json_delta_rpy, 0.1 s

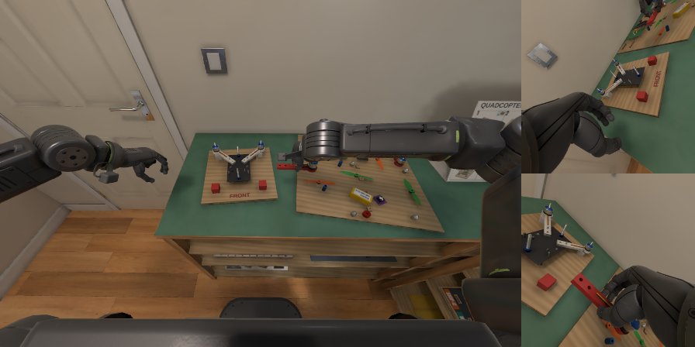R 497 -112 164, 1 -3 -100, 100 2 1, 14, tips 13 27 104, 19 54 105, 6 53 104, -8 36 47, -18 35 43. L 452 302 172, 2 -1 -100, -85 52 -2, 27, tips 12 -20 104, 20 -59 105, 6 -59 105, -8 -33 55, -18 -32 50. Base. Head 0 50. Camera 130 1 563, 64 0 -77, 0 -100 0

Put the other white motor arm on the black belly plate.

{"right": {"position": {"x": 5.3, "y": 14.2, "z": -0.8}, "rotation": {"roll": -0.2, "pitch": 0.1, "yaw": -4.2}, "grip": 0.00}, "left": {"position": {"x": -4.3, "y": 3.2, "z": 0.0}, "rotation": {"roll": 0.0, "pitch": 0.1, "yaw": 0.4}}}
